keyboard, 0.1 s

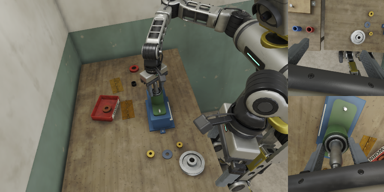R -42 703 716, 0 100 0, -80 0 -60, 50. L 103 481 258, -28 96 1, 5 0 100, 110. Base. Camera 1648, -10 71 70, 99 14 0

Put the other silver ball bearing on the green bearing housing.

R> z12
